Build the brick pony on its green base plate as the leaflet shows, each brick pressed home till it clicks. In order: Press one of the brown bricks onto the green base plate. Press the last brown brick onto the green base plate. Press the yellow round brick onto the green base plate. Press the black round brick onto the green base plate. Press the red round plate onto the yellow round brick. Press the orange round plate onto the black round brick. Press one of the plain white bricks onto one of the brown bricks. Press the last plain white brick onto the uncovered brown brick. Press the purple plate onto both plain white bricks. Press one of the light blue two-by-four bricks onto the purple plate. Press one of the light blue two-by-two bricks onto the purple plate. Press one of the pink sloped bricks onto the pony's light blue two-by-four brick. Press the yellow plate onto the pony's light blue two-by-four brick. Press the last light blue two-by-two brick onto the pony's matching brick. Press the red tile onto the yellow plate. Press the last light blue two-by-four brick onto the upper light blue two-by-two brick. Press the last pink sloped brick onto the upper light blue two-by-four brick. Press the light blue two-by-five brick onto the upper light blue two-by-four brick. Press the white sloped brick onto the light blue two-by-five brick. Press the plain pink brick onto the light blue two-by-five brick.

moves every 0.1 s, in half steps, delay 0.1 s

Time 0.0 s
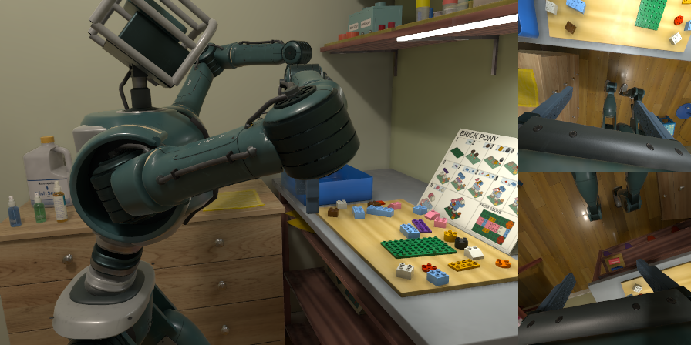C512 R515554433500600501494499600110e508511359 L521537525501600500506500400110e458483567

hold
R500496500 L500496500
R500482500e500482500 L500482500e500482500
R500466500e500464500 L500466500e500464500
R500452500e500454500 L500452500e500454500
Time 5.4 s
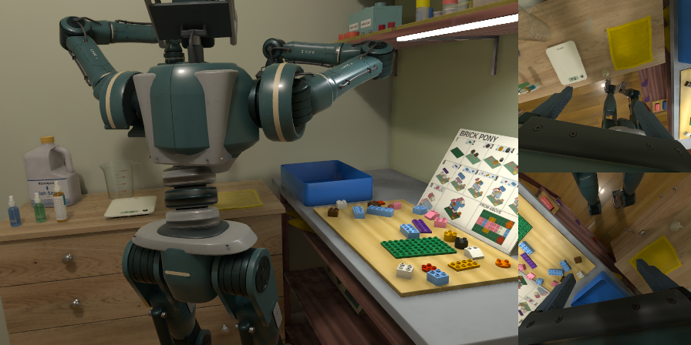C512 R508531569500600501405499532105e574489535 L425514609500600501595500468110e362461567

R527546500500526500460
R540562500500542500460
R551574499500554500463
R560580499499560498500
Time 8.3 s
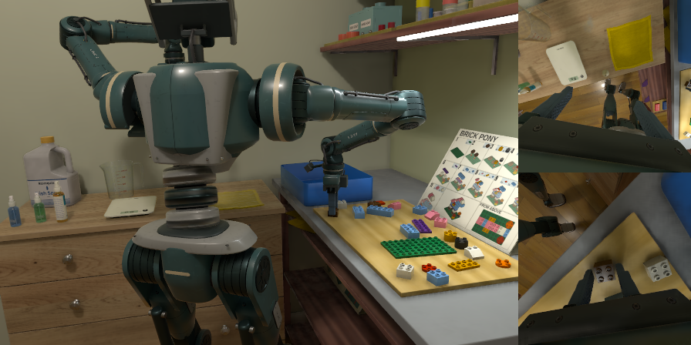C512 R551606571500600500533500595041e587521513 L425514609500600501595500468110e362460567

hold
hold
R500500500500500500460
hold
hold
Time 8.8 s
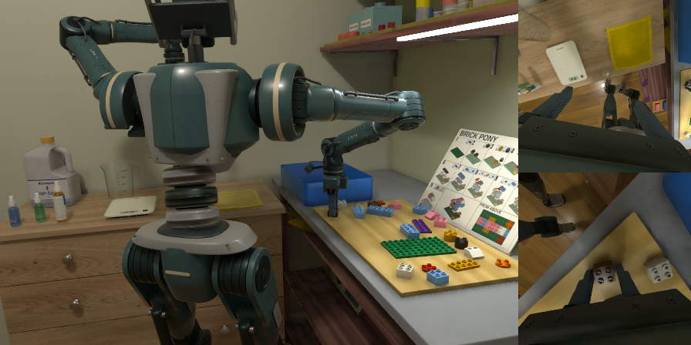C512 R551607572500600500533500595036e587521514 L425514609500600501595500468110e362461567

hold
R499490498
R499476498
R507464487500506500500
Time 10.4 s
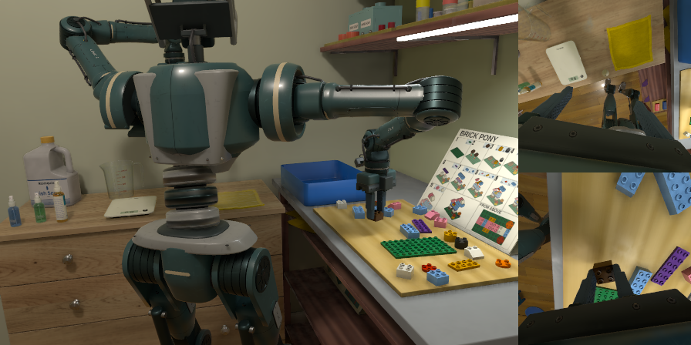C512 R575596526500600501586500551030e583512457 L425514609500600501595500468110e362461567

R547502407498540501500
R545508412500538500500
R540516424500534500500
R530522444499524498500
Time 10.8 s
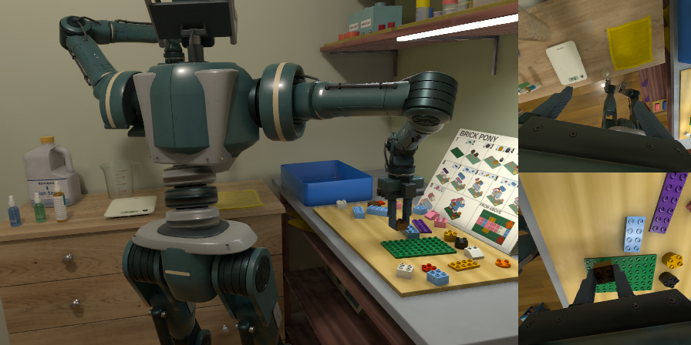C512 R586597505500600500598500520030e570508438 L425514609500600501595500468110e362460567

R516526470499514498500
R505522488
R502514499500502500500
hold
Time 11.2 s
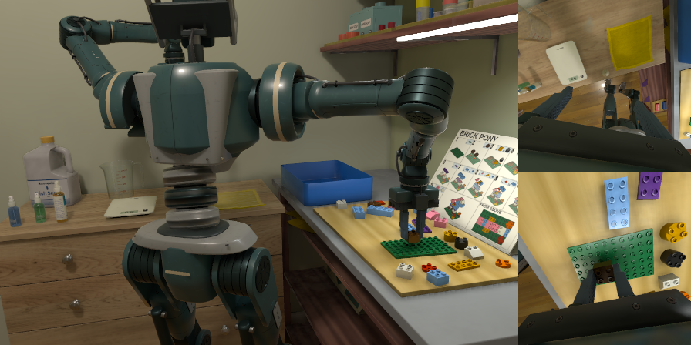C512 R589601499500600500599500511030e569508437 L425514609500600501595500468110e362460567

R499502503
hold
hold
R500500500
R501504502
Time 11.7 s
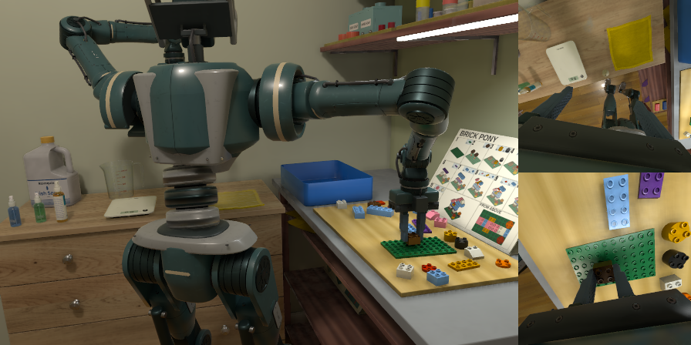C512 R589602499500600500599500511030e570508438 L425514609500600501595500468110e362460567

R502510504e504508503
R502512504
R501508502
R500506500
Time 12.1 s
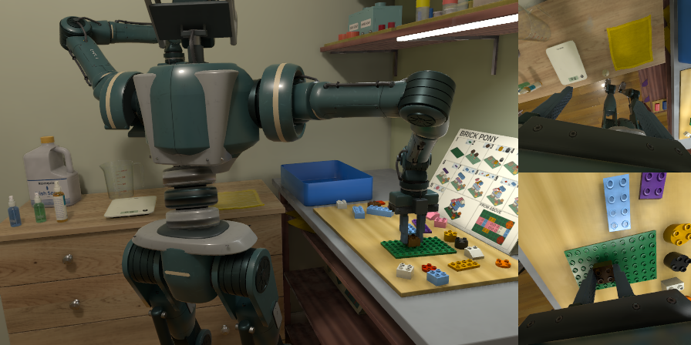C512 R590604500500600500599500511030e570509439 L425514609500600501595500468110e362461567

R500506500
R500506500
R500504500
hold
hold
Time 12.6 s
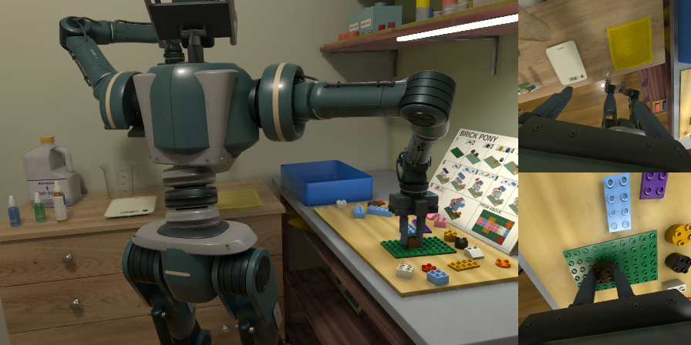C512 R590605500500600500599500511030e571509439 L425514609500600501595500468110e362461567

R500512500
R500518500
R500518500
R499516498
R499510498
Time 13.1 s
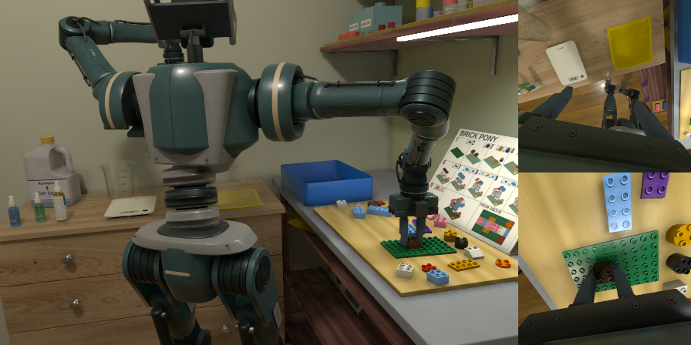C512 R590606500500600500599500511030e572509440 L425514609500600501595500468110e362461567

R499500498
hold
R500498500
hold
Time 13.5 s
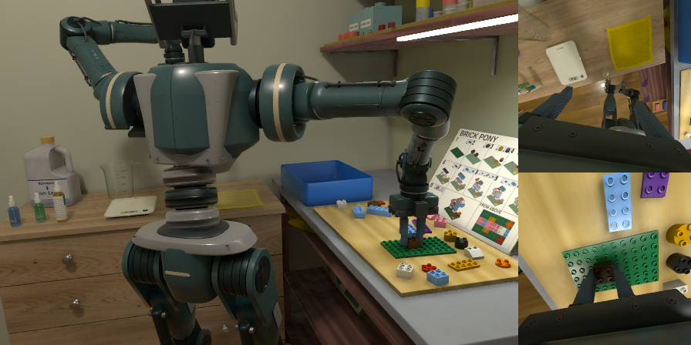C512 R590606500500600500599500511030e571509440 L425514609500600501595500468110e362461567

hold
R500500500
R500500500501500502511
hold
hold
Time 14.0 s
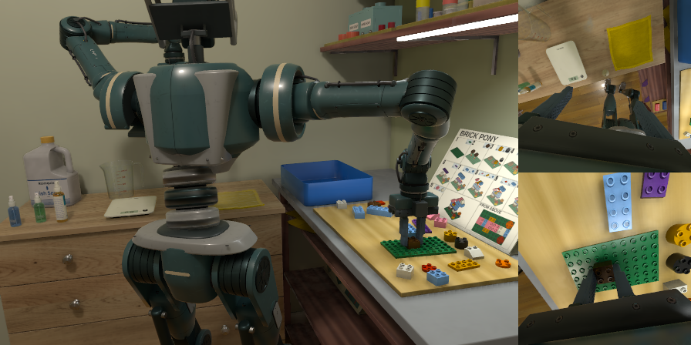C512 R589606500500600500599500511031e571509440 L425514609500600501595500468110e362461567

hold
R500496500
R500480500
R500466509500498500500
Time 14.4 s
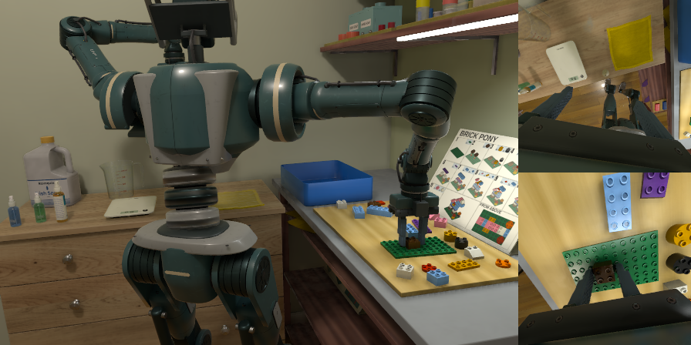C512 R590605500499600501599501511041e571509440 L425514609500600501595500468110e362461567

R499458534500496500500e504506504
R499460561500492500500e523514527
R500472588500488500500
R500486601499488498500
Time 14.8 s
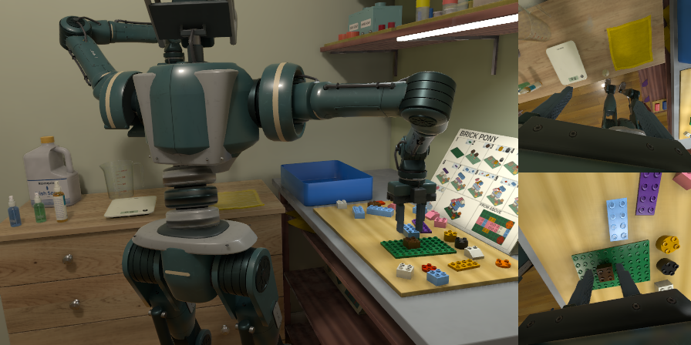C512 R589596508499600501599501515041e575511444 L425514609500600501595500468110e362461567

R501492609499488498500
R500496610500488500500
R499498613500486500500
R500500610500486500500
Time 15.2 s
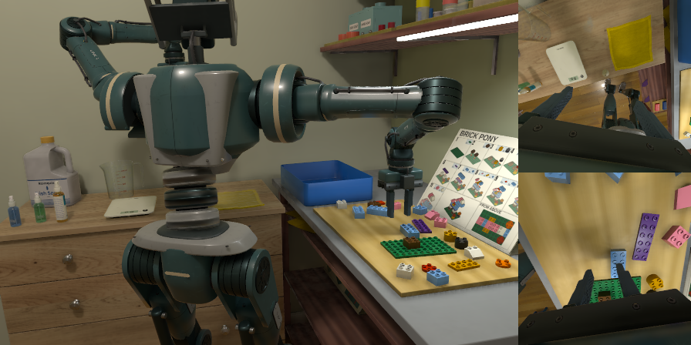C512 R589595528500600500597500523041e584513459 L425514609500600501595500468110e362461567

R500500610500488500500
R500498610502488499500e524502605
R500498610502488499500
R501498609502486499500
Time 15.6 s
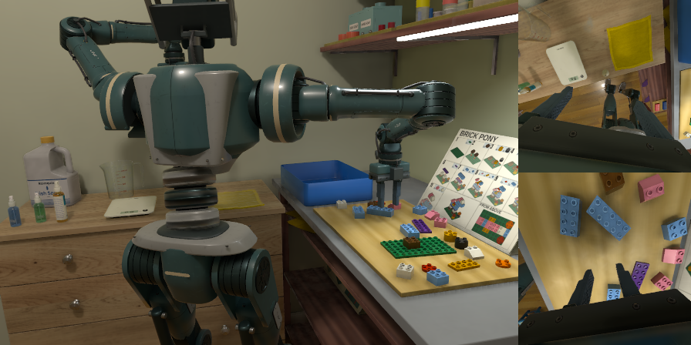C512 R589594555500600500594500533041e591514487 L425514609500600501595500468110e362460567

R499504608500486500500
R500506606500488500500
R499512595500490500500
R500520574502490499500
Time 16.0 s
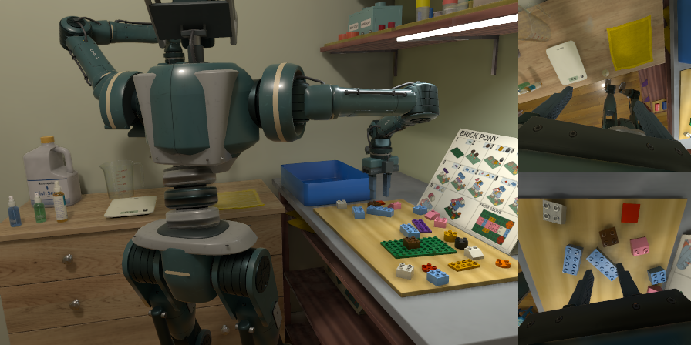C512 R589595575499600500591501541041e590516504 L425514609500600501595500468110e362461567

R500528545
R500526518
R502518504
R503508501
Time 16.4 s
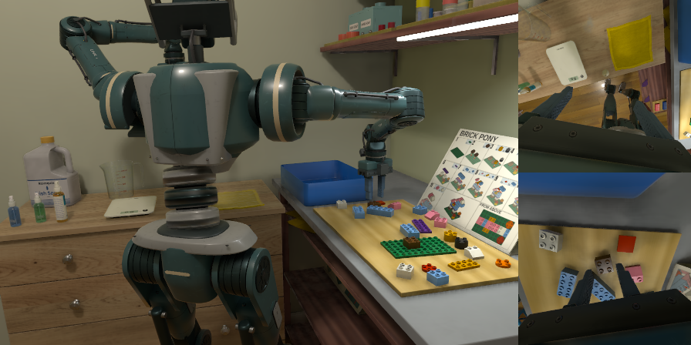C512 R588600585500600500589500545041e587519515 L425514609500600501595500468110e362461567

R500504500e500494504
hold
hold
hold
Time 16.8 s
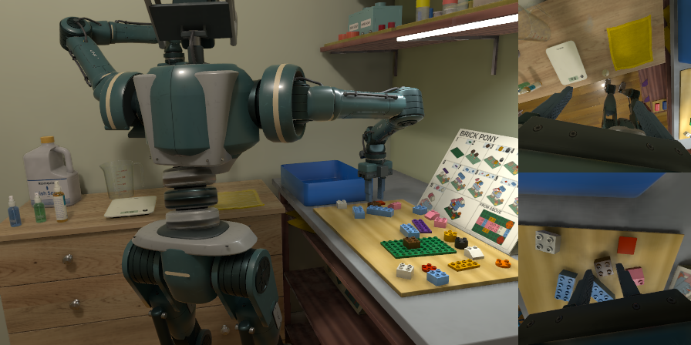C512 R588601586500600500589500545041e587519516 L425514609500600501595500468110e362461567

hold
R501520497
R500536496
R498532496
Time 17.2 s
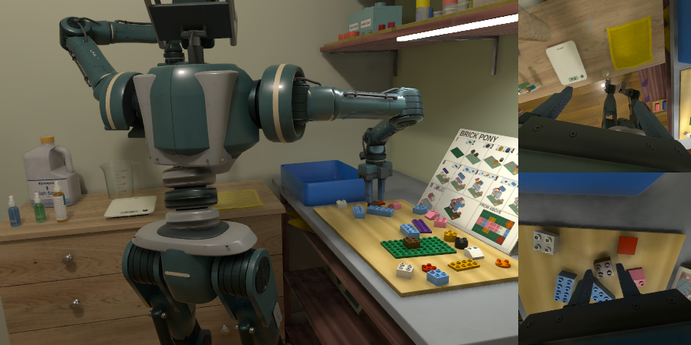C512 R589604585500600500589500545041e587519516 L425514609500600501595500468110e362461567

R498516501
hold
hold
hold
